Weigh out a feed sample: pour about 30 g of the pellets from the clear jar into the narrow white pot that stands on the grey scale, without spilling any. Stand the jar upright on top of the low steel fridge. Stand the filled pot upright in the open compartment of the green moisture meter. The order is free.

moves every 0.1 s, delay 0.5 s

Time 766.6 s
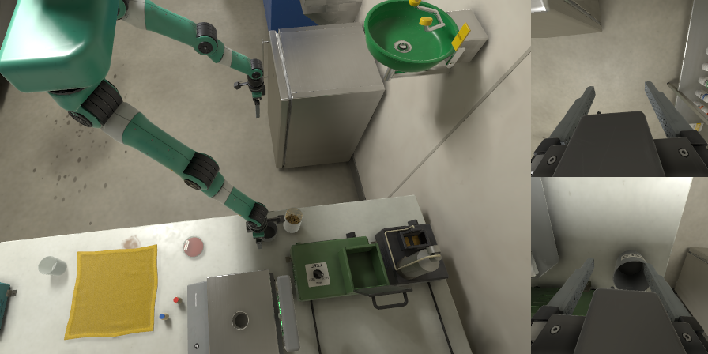C564 R493796329501600500492501600080e454689346 L489796483500600500512500401080e446691477

hold
R508497496499499497500 L505501500500498498500
R521493488497497493500 L512501501500495494500
R532489482495495490500e491512502 L518502501501492491500e489514498
R535488479493494487500e482526506 L522502503501489489500e482522498
R534487478492493485500 L521503504500487487500
R530488480491492485500 L517503506500488487500
R526488484491490485500 L510504506500491490500
R521489489490487487500 L504504505501494493500
R516490494489485487500 L501505505501496494500
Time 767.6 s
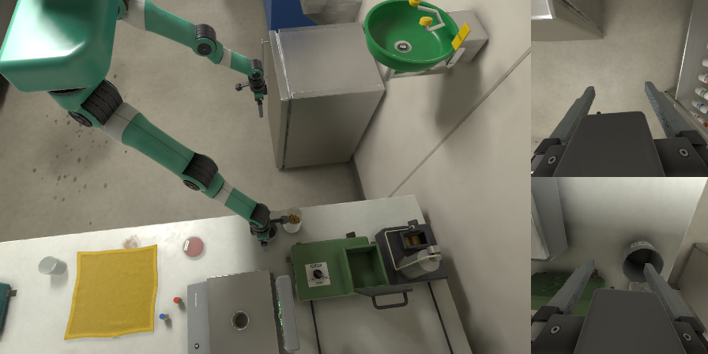C564 R501793325510599496488505599080e453691346 L493796483507600501519500402080e445693477

R513491499488484488500 L499504505501497494500
R509492504488484490500 L497504506501496494500
R506493508488483491500 L495504507502496494500
R503493510488483492500 L493504507502496494500
R500494513488482493500 L491503508502497493500
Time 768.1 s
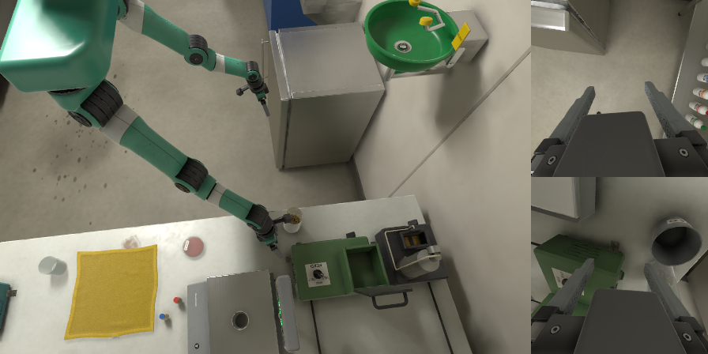C564 R513788317532594486476523594080e444702349 L498797485522598503533496406080e435703477

R499494516488482493500 L490502508502497493500
R498494519488482494500 L488501509502497494500
R496494520487483494500 L486501509502496494500
R495494521487483494500 L485500509503496494500
R493494522487482495500 L483499509503496495500
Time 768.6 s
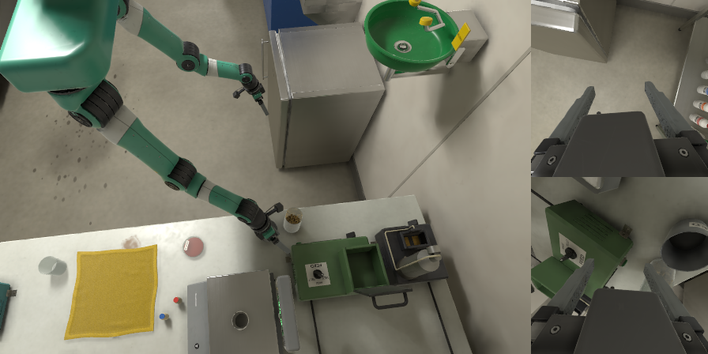C564 R516784320550584480458544579080e433711354 L497799488530595507538495408080e427710476

R493493523487482495500 L483498509503497495500
R493492524487482495500 L483497509503497495500
R491492526487483495500 L482496509503497495500
R490491526487483495500 L482495508503497495500
R490490527487483495500 L482495508503497496500
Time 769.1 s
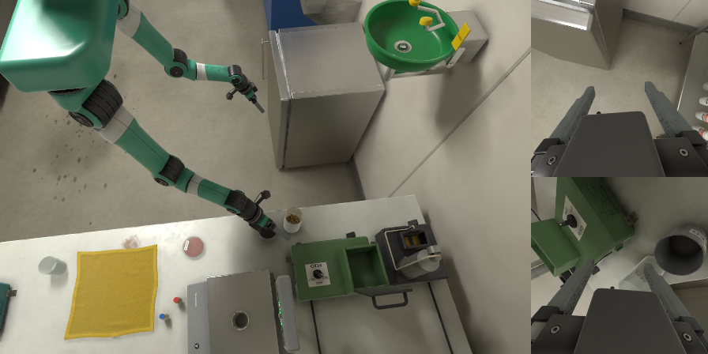C564 R514781328563575480444562555080e422718361 L491800492539591512542494409080e414717475

R490489527486482495500 L482494508503497496500
R489489527486482495500 L482493508502498497500
R488489528486483495500 L482493507502498497500
R488488529486483495500 L482493507502498497500
R489487530487483495500 L482492507502497497500
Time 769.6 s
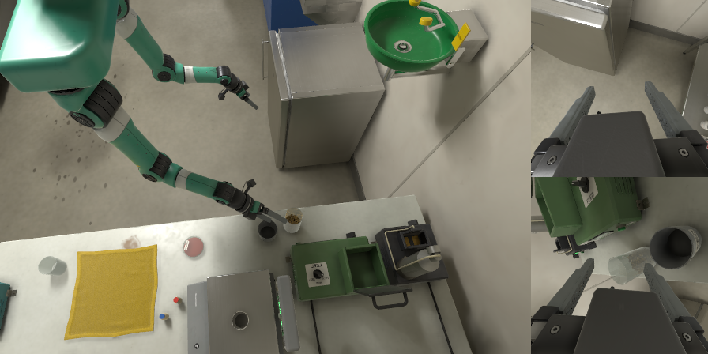C564 R510778339573566484438574525080e410722367 L483798496545588518546495411080e401721473

R488486529487483495500 L482491507502497497500
R488487529487483495500 L483491507502497497500
R488487530486482495500 L483491506502497497500
R488486531486482495500 L483491506502497497500
R488486531487482495500 L483490506502497498500
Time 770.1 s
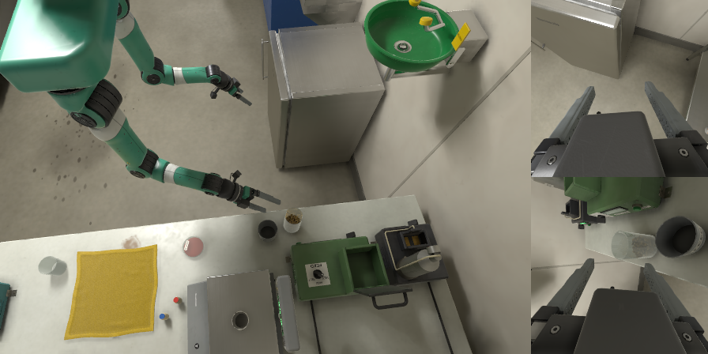C564 R505772352581558491441580491080e398723371 L475795499548584523549495413080e390723471

R488486531487483495500 L483490507502497498500
R489487531487482495500 L483490507502497498500
R489487532487482495500 L483490507502497498500
R490488532487482495500 L482490506502497498500
R490488532487482495500 L482490506502496498500
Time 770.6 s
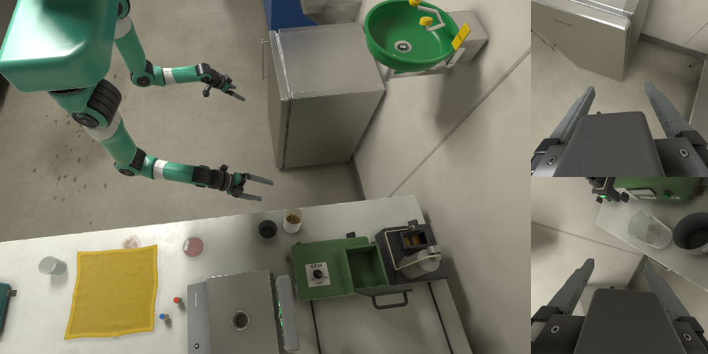C564 R500766365586551502454579459080e388723372 L467791502551582527553495415080e380723469

R490489531488482495500 L483490507502496499500
R489489531488482495500 L483490507502496499500
R490489531488482495500 L483490507501496499500
R489490531487482495500 L483489506501496499500
R489490530488481495500 L483489506502496499500
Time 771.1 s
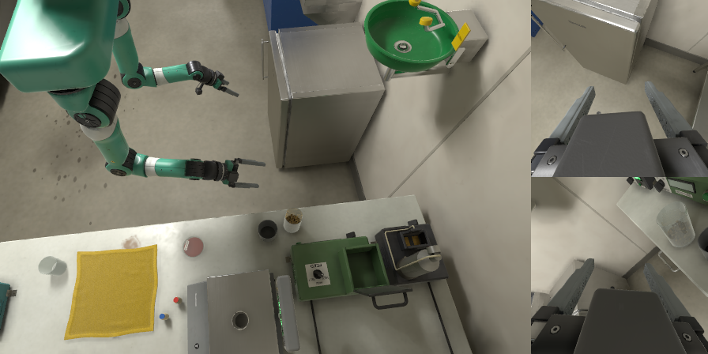C564 R495761379587546515474570434080e381722372 L459786505552579532556496418080e372722466

R489491529488481495500 L483489506502496499500
R489491527488482494500 L483489506502496499500
R488492526487482494500 L483489506502496499500
R487492525487483494500 L483489505503496499500
R487493524487483494500 L483489505503496499500
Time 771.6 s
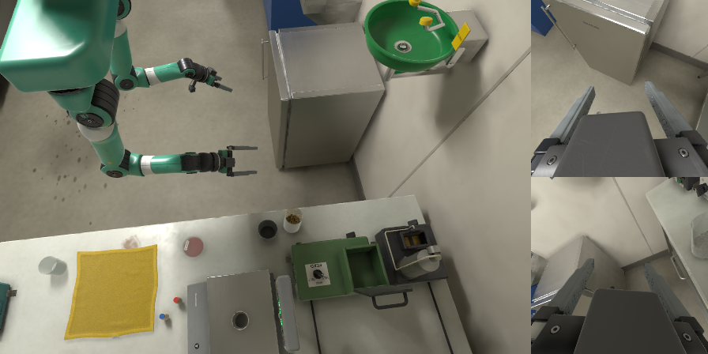C564 R490756393584544530500556417080e378721370 L451781508551578537561497421080e366720462

R486493523487483494500 L484489504502496499500
R486493522487482493500 L485490505502496499500
R485493521487482493500 L487491504502496499500
R485494520488483492500 L489492503
R485494518488483492500 L491493502501498499500
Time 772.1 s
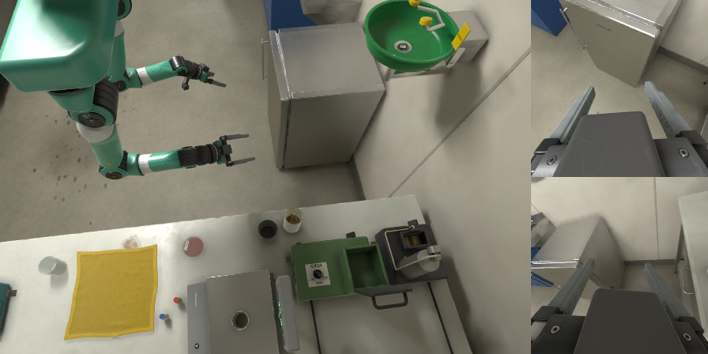C564 R485752405578545544528538412080e377720368 L444776510550575543566499425080e360718458

R485494517488484492500 L493495502501498500500
R487495514490486494500 L495496501
R490496511492489495500 L497497501
R494497506 L498498501
R497499503498497499500
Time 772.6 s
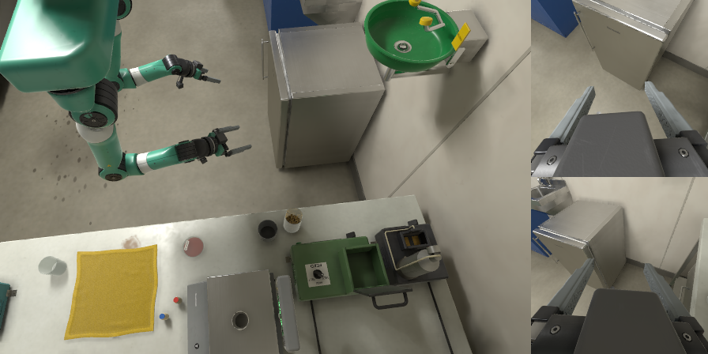C564 R478749414570547554554515417080e376720366 L438772512549573547570500429080e355716455

hold
hold
hold
hold
B501499495
